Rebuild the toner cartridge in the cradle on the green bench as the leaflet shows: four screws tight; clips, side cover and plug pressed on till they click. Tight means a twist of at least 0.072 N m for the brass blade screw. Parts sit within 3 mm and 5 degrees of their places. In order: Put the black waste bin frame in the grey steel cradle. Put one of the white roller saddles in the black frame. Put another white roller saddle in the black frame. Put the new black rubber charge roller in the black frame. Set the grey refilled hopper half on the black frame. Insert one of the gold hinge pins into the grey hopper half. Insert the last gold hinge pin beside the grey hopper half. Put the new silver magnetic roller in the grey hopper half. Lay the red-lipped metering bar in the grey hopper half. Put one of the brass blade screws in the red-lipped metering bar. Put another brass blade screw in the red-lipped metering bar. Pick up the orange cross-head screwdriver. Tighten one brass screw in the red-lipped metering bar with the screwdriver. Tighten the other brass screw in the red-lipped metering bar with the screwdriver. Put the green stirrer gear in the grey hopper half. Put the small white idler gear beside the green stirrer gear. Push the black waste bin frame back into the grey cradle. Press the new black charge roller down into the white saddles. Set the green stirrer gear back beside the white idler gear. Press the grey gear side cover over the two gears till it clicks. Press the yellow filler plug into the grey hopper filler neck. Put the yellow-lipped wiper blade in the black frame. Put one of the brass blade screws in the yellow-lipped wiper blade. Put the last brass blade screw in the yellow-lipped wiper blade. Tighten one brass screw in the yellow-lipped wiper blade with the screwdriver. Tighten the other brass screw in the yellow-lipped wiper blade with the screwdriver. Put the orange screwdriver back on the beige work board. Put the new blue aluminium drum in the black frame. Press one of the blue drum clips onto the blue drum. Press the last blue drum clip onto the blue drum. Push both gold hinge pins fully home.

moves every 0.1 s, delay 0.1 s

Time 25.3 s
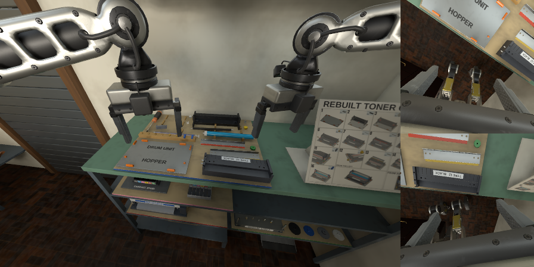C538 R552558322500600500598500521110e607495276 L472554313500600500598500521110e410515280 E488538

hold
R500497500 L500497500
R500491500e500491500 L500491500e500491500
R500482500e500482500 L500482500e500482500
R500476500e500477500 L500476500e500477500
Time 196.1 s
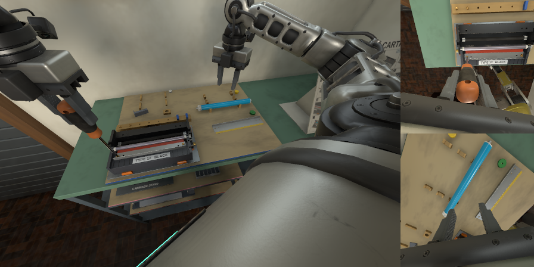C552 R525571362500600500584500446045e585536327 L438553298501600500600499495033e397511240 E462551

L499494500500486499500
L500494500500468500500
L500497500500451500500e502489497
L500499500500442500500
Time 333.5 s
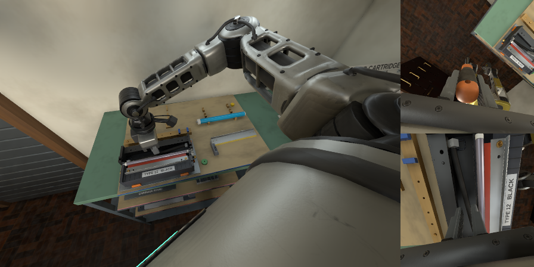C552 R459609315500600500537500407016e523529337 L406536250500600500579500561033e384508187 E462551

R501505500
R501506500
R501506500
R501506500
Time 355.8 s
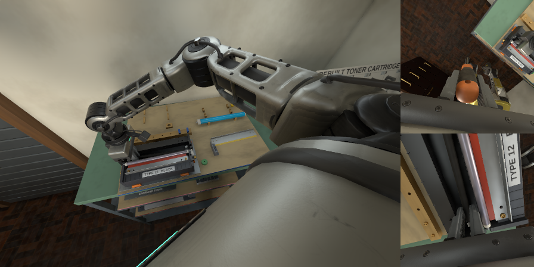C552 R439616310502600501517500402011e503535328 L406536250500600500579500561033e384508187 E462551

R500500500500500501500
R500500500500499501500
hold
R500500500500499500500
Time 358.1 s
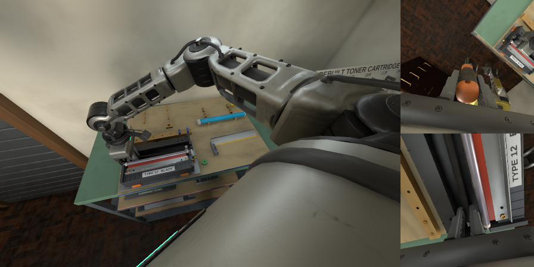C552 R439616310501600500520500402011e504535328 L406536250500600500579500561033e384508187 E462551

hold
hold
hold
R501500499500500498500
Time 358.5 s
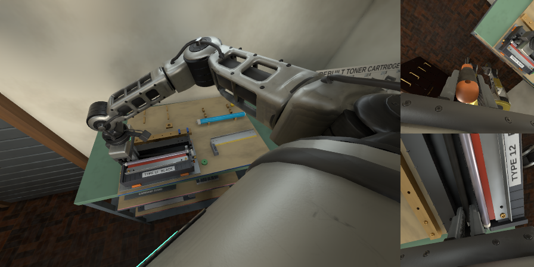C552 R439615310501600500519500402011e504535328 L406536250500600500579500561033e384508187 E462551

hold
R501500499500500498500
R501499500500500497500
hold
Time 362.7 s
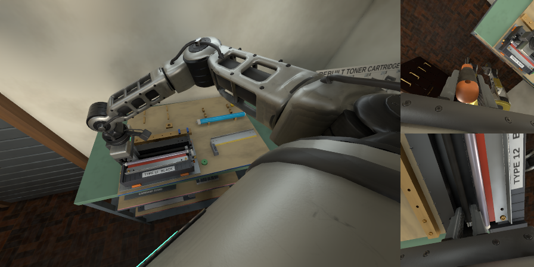C552 R439615310502600501524500403016e504535328 L406536250500600500579500561033e384508186 E462551

R507478502
R516480504
R533486508500500501500
R548492512
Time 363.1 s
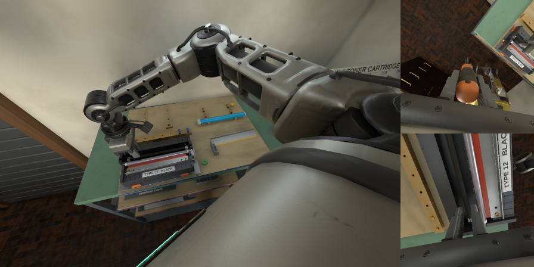C552 R447606312501600501524501403016e512529333 L406536250500600500579500561033e385508187 E462551

R557496514
R559497514499500500500e558490515
R558499513e558491510
R556501513500500500500
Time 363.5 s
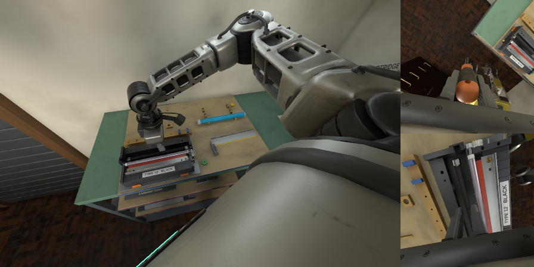C552 R471606318499600500524500403016e536526339 L406537250500600500579500561033e384508186 E462551

R553503511
R547504510
R536504507
R524503505
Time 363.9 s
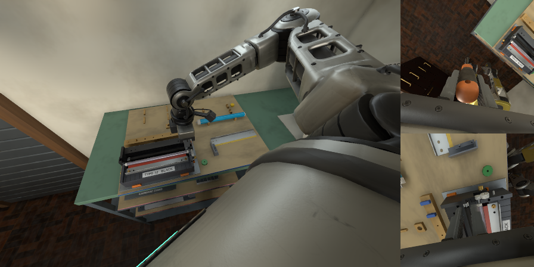C552 R491607322499600501524501403016e556526338 L406536250500600500579500561033e384508186 E462551

R511501503
hold
R500500500
hold
R501500500499500501516
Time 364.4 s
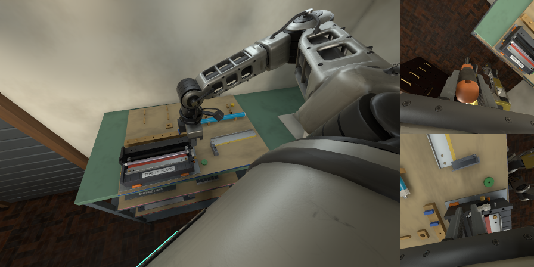C552 R494607322500600501524501403016e560526338 L406536250500600500579500561033e384508186 E462551

R503500497499501505500
R506500493499502510500
R511500488498504517500
R516501483497505523500
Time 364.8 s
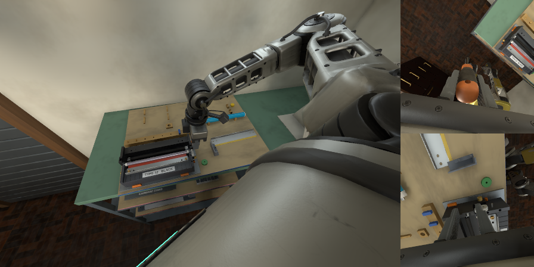C552 R496607320485599499521502402032e571528334 L406537250500600500579500561033e384508186 E462551

R518502480496506529500
R517504479495507532500
R513508483495506530500
R510512488496505525500
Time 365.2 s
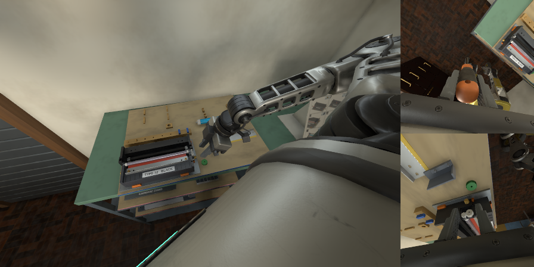C552 R503609312445583496511502401032e598532315 L406536250500600500579500561033e384508187 E462551

R506512493497504518500
R504509495498502512500
R502504498499501506500
hold
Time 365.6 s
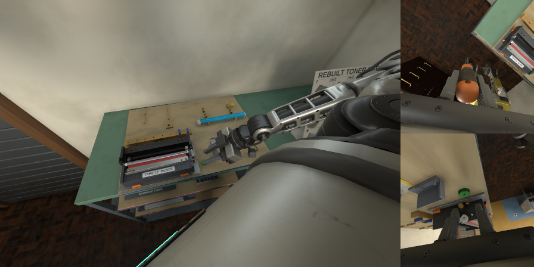C552 R505613309430571496506501400032e603532309 L406536250500600500579500561033e384508186 E462551

hold
R500501500499500500500
hold
hold
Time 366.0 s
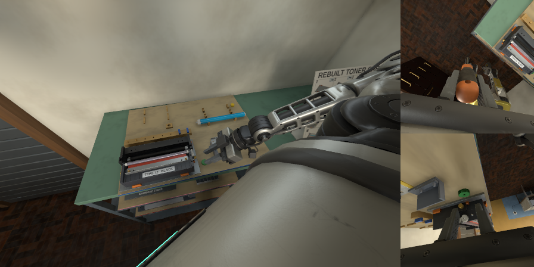C552 R505613309429571495506500400032e603532310 L406536250500600500579500561033e384508186 E462551

R498505500
R496510500
R496512500
R497511500
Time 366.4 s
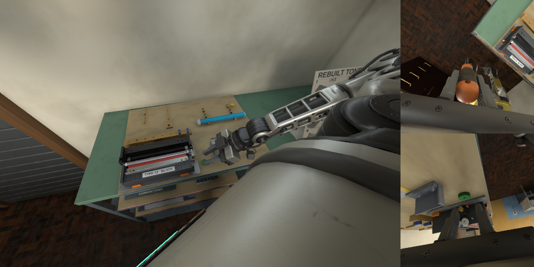C552 R504616309429571495506500400032e600533313 L406536250500600500579500561033e384508186 E462551

R499507499
hold
hold
hold
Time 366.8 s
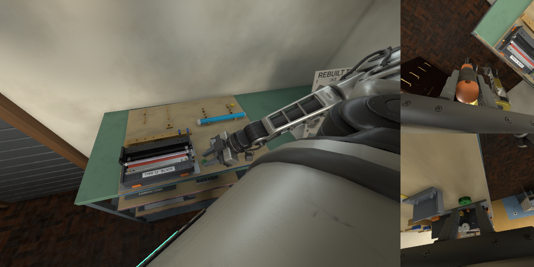C552 R504618309429571495506500400032e599534315 L406536250500600500579500561033e384508186 E462551

R499501500
R499503501
R499505500
R498506500
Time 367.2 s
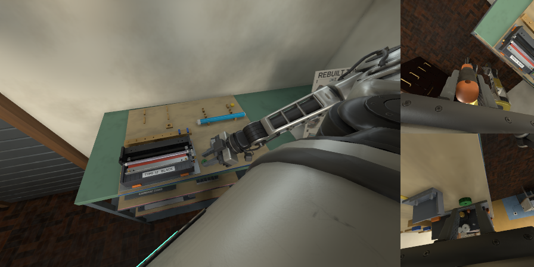C552 R503619309429571495506500400032e598534315 L406536250500600500579500561033e384508186 E462551

R498506500
R498505500
R499503500
hold
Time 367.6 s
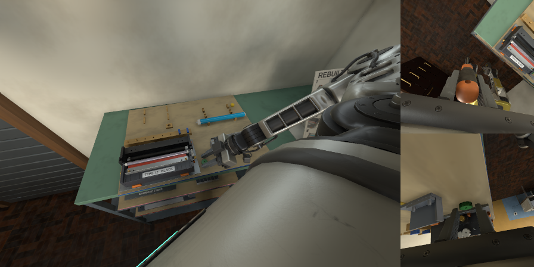C552 R503621309429571495506500400032e596536317 L406536250500600500579500561033e384508186 E462551

hold
R500500499500500500468
hold
R500500500
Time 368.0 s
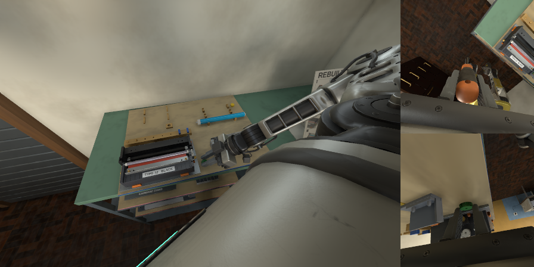C552 R503621309429571495506500400020e596536317 L406536250500600500579500561033e384508186 E462551

hold
hold
hold
R500491501499501500500
R500483501496503500500
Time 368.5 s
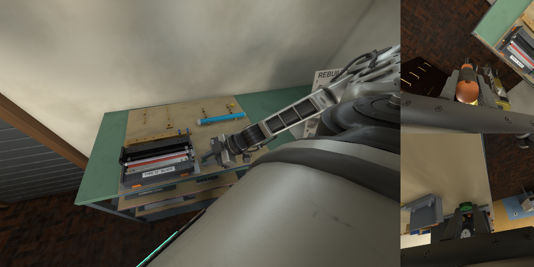C552 R503621309429571495506500400020e597535316 L406536250500600500579500561033e384508186 E462551

R501485500488510498500
R501492499479517497500
R501497499473521497500
R500497500470523497500
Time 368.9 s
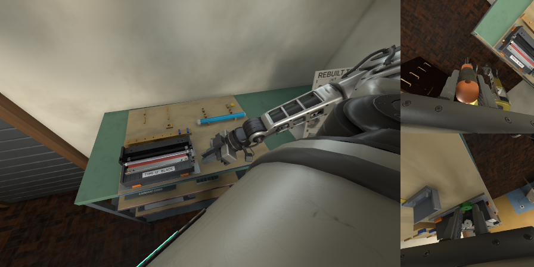C552 R503616309431571492488478403020e599533314 L406536250500600500579500561033e384508187 E462551

R501497500469524496500
R501497500469524494500
R501497500470524494500
R500497500470524493500
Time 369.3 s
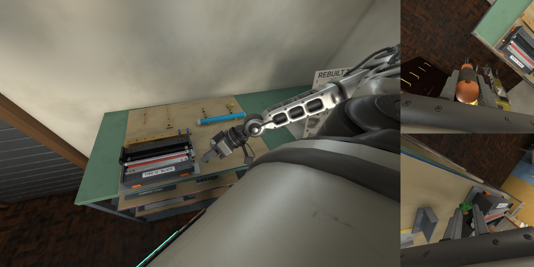C552 R503614309431571484455442432020e599533314 L406536250500600500579500561033e384508186 E462551

R501497499470524492500
R501496499470524492500
R501497500470524491500
R501497500471523491500
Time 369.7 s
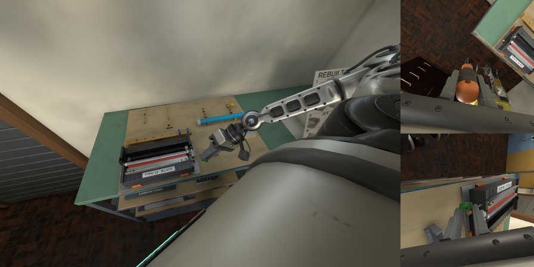C552 R504613309432570477432429483020e599533314 L406536250500600500579500561033e384508186 E462551

R501497500471523490500
R501497500471523489500
R500497500471523488500
R501497499471523488500
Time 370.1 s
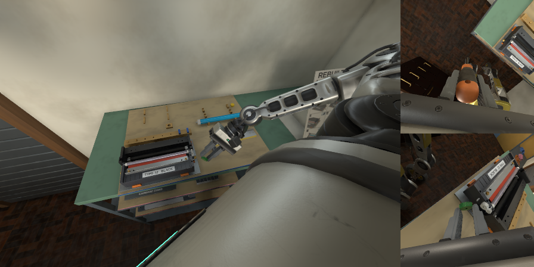C552 R504612309434569470425445537020e598533315 L406536250500600500579500561033e384508186 E462551

R501497499472523487500
R501497500472523486500
R500496500472522486500
R501496500472522485500
